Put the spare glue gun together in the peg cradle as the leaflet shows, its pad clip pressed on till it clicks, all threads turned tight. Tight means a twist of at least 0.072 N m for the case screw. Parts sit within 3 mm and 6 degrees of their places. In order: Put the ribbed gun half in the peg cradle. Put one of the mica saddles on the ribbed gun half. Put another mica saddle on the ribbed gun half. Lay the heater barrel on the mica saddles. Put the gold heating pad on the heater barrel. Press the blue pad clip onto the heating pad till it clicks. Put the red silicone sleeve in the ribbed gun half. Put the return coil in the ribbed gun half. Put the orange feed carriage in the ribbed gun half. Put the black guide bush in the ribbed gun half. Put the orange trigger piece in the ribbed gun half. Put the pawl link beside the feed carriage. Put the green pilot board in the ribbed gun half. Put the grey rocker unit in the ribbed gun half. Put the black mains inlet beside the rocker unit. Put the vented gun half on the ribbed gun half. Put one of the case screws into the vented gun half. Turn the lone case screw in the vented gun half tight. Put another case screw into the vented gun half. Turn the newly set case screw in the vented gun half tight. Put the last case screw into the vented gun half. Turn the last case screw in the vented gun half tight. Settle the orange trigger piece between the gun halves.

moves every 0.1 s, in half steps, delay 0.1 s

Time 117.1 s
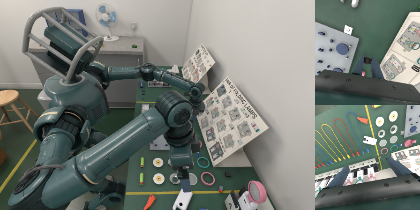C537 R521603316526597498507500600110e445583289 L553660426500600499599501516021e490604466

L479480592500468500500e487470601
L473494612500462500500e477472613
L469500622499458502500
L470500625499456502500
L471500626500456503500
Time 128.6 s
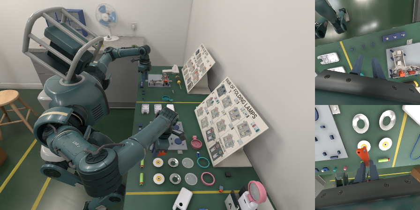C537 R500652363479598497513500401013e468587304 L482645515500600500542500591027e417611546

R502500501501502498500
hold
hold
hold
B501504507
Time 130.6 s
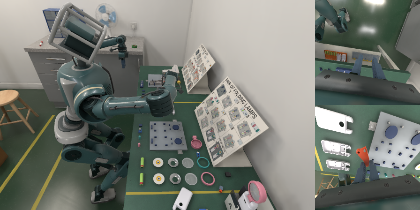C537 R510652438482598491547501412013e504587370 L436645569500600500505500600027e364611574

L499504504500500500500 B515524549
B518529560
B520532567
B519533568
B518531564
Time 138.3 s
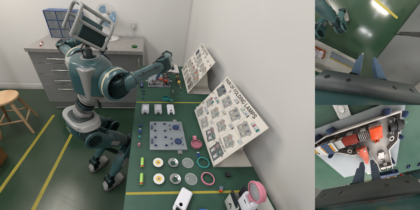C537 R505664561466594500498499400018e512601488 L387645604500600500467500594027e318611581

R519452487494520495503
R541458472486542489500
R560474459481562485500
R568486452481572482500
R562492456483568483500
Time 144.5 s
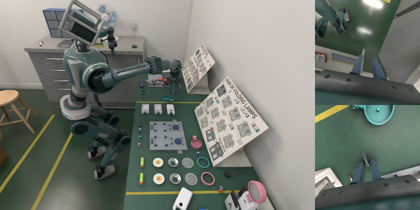C537 R537670524501600500400501509016e499592462 L403645627500600500492500600027e331611623

R500500500499502502495
R498500499500500500497
hold
R497500500500500500497
R499500502499500502497
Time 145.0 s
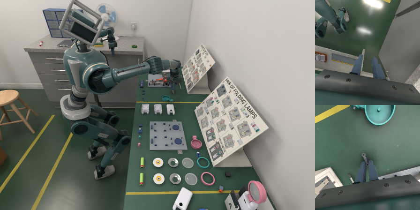C537 R537670524502600501400502509009e499592462 L403645627500600500492500600027e331611623

R497500500500500503497
R497500500502500501497
R497500500500500500497
R497498500500500500497
R497488500499500502497
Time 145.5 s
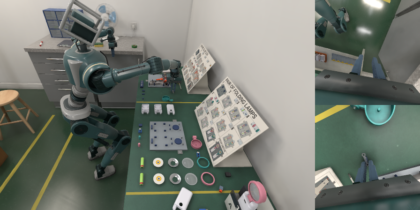C537 R537670524501600501400501509009e499592462 L403645627500600500492500600027e331611623

R497474500
R499456504500500500497
R496444515500498500497
R481452542500490500497
R466470570500482500497
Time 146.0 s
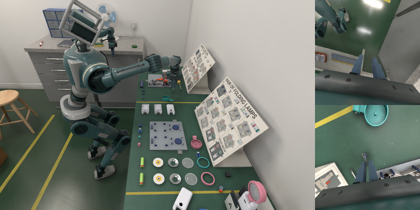C537 R536661525501600500400501509009e498589462 L403645627500600500492500600027e331611623

R454488594500476500497
R448496607500472500497
R447500609500472500497
R450502599500476500497
R463510573500482500497
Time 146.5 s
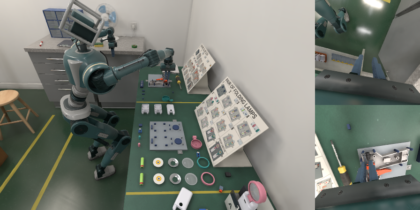C537 R524657550501600500401501486009e494590481 L403645628500600500492500600027e331611623

R479518542501490498497
R490518518501496498497
R498514506502498501497
R502508501
R501504498500500500497
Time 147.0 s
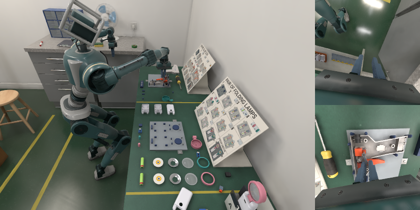C537 R518661561501600500403501477009e491594491 L403645627500600500492500600027e331611623

R500500500501500498497
R500498500500500500497
R500500500500500500497
hold
R500500500500500500497
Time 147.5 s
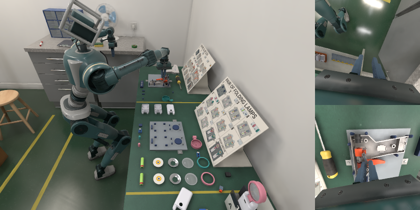C537 R518661561501600501403501477009e491594491 L403645627500600500492500600027e331611623

R501498498500500500497
R500500500500500500497
R500500500500500500497
R500500500500500500497
R500500500500500500497
R500500500500500500497
R498500499500498500497
R497502497499494502497
R498508496499494502497
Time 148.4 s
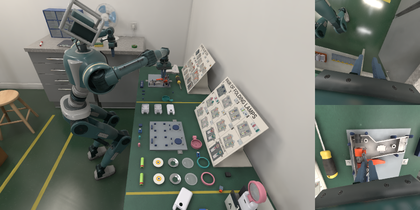C537 R518661561501600501403501476009e491594491 L403645627500600500492500600027e331611623

R498514499500496500497
R498516499
R500514500
R501508498
R500504500500500500497
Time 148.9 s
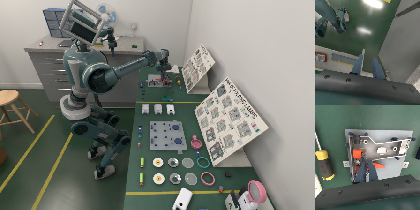C537 R517664560500600501404500473009e491595490 L403645627500600500492500600027e331611623

R500500500500500500497
R502500501500500500497
R502500501500500500497
R500500500500500500497
R498500499500500500510
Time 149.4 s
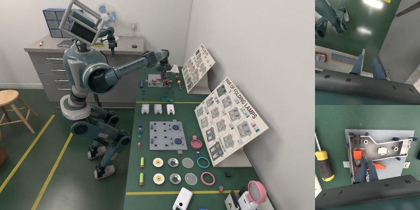C537 R518665560500600501404500473009e491596491 L403645627500600500492500600027e331611623

R500500500500500500505
hold
R500500500
hold
hold
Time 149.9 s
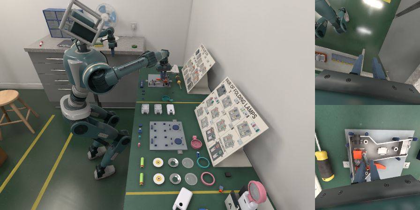C537 R518665560500600500404500473014e491595491 L403645627500600500492500600027e331611623

hold
R500488500
R503474497
R510462485500494497500
R518456466499484494505
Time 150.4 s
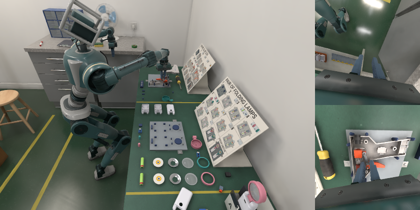C537 R518662560500600501404500473014e491594490 L403645628500600500492500600027e331611623

R535468436499472489500
R551484410498460483500
R559496393497454482500e520472400
R562500387494452482500e513478399
R562500387491452482500
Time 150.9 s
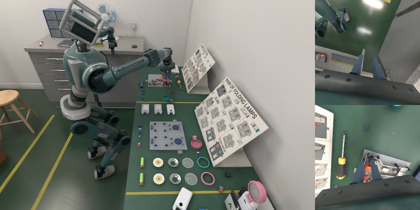C537 R529655541512599501416511447019e496586471 L403645627500600500492500600027e331611623

R563500386490450481500e507506394
R564498387490452481500e504516394
R563500386488452480500e499522398
R563500386484452479500e492528400
R563498389482454480500e485530408
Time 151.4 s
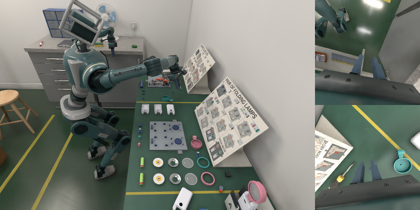C537 R546655510530595502451517414019e497587442 L403645627500600500492500600027e331611623

R564498387481454479500e482532412
R563500389481456479500e478536417
R557500396481460482500
R550502414481466485500
R537508445488478490500
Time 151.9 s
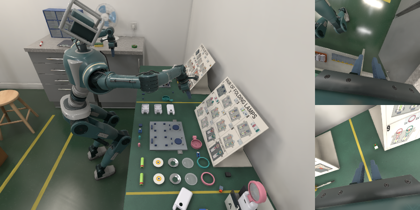C537 R563655480546589502493506400019e492596420 L403645627500600500492500600027e331611623

R523516475494490495500
R514514493
R506508499
hold
hold
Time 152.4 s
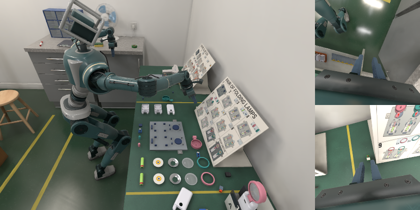C537 R569657472551586502504500400019e491599417 L403645627500600500492500600027e331611623

hold
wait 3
R501502498500504500500
R503508497500506500500
R511522496
R520534498
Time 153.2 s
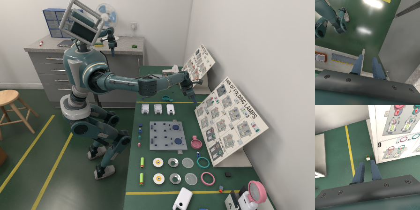C537 R570659472551586501501500400019e491599417 L403645627500600500492500600027e331611623

R524542499
R523540501
R517530501
R510516500
hold
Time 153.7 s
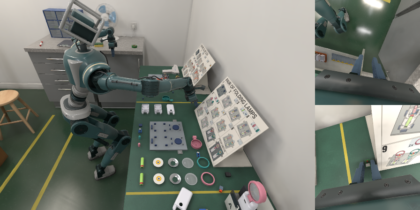C537 R575668472550586501501500400019e494602421 L403645627500600500492500600027e331611623

R501500498
R500500500500500500489
hold
hold
hold
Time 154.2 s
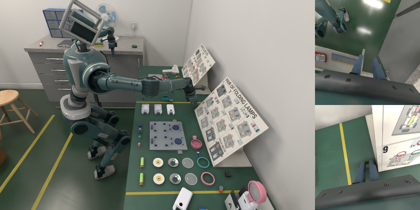C537 R576669472550586501501500400012e494603422 L403645627500600500492500600027e331611623

hold
R500500500500500500497
R500500500500500500497
R501500498500500500504
hold
R500500500
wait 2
R494490501
R487476500
R474458500
R465446505
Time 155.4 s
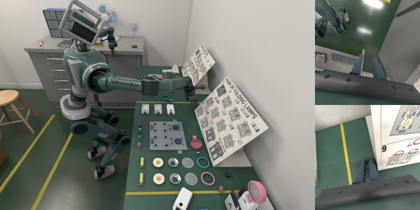C537 R574666472551586501501500400011e493602421 L403645627500600500492500600027e331611623

R454446522
R443458544
R433476569
R429490589
R425498601e519474552
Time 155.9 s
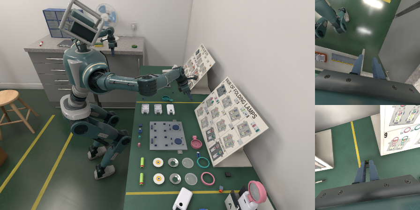C537 R561654481551586501501500400011e491598418 L403645627500600500492500600027e331611623

R426500602e522476562
R423500603e521478569
R423500603502498501500e519478578
R425500604e515478585
R425500604e512482595
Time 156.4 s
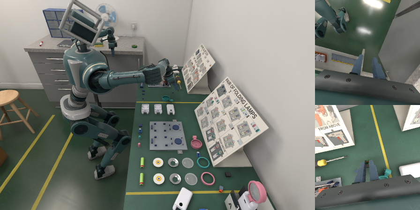C537 R540654508551586501501500400011e497592435 L403645627500600500492500600027e331611623

R423500603e507486599
R425500601e500488604
R426500602500498500500
R429500599
R439502584
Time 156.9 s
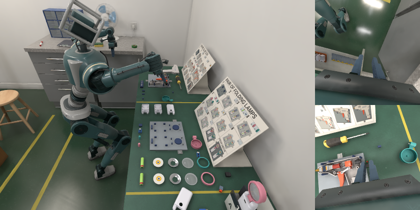C537 R519654536551586501502500400011e498588463 L403645627500600500492500600027e332611623

R452508564
R471520538
R487528515
R499526502
R500518500
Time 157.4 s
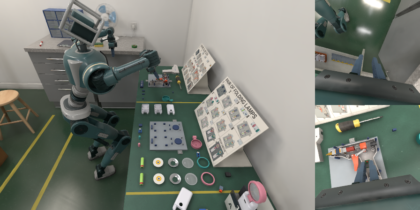C537 R508658551550586502502500400011e495590479 L403645628500600500492500600027e331611623

R500510500
hold
hold
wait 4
R500500497
R500502497
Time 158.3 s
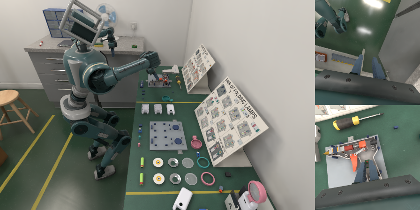C537 R508661551550586502503501400011e495591479 L403645627500600500492500600027e331611623

R500510497
R500516500
R500516500
R500512500
hold
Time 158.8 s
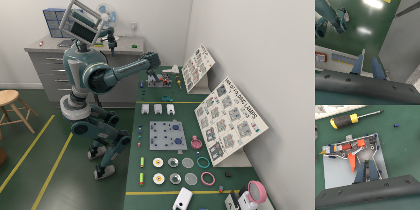C537 R508664551550586502503501400011e496593479 L403645627500600500492500600027e331611623

hold
hold
R500500500500500500510
R500500500500500500507
hold
hold
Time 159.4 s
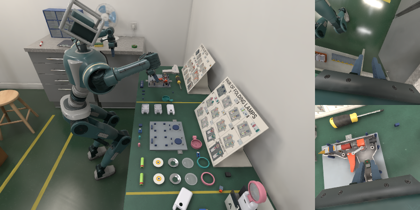C537 R508664551550586502503501400018e496593479 L403645627500600500492500600027e331611623

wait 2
R500488500
R501476496500502500508e495482496
R505464478503508503500e500474474
R511460455509518505500
R519470420516530508500
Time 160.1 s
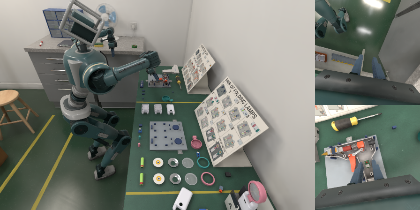C537 R508659549550587501500501400026e495590477 L403645628500600500492500600027e331611623

R522488394521538512500
R525496381523544513500
R526500377520546514500e499512369
R526500374520548514500e486514369
R526500374520550514500
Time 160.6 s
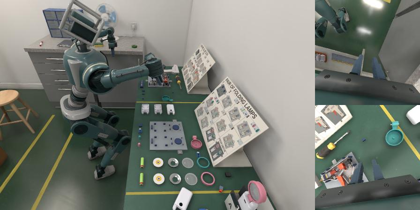C537 R514655521541591502465518408026e498590446 L403645627500600500492500600027e331611623

R528500375519550515500
R528500375516550516500
R528500375514548514500
R526500377513548513500
R528500375513550513500
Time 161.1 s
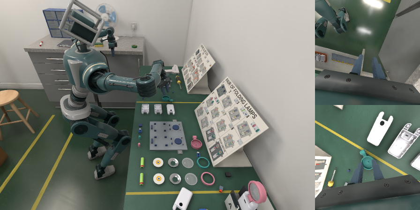C537 R522655487529596502425524438026e488599412 L403645627500600500492500600027e331611623

R528498378513552513500
R528498375510552513500
R528498375507550514500
R528500375507550514500
R528500375507552514500
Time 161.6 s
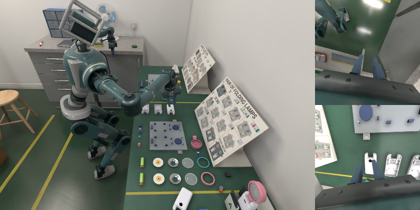C537 R530654453518598502403518482026e473610394 L403645627500600500492500600027e331611623

R528500375504552514500
R529498376504552514500
R529498379503550513500
R526498387501546511500
R520498413500536510500
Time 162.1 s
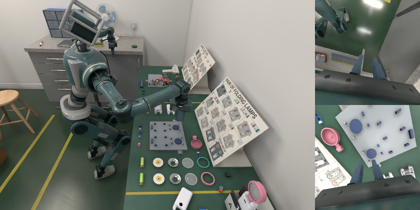C537 R537654420506600503405504530026e466614389 L403645627500600500492500600027e331611623

R513498443498524506500
R509498474497512503500
R504500493
R503500500
R502500501498500499500
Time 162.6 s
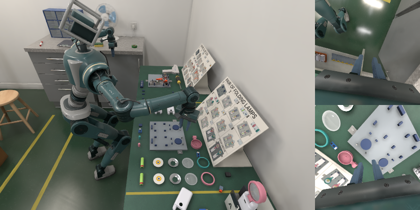C537 R540654406500600502413499549026e467613390 L403645627500600500492500600027e331611623

hold
R500500500
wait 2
B500499500
B499495500
B497490500
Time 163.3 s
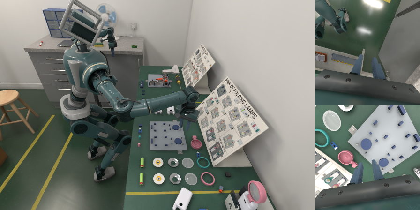C537 R540654406501600502413500549026e467613390 L403645627500600500492500600027e332611623

B496486500
B495482500
B494477500
B492473500
B491470500
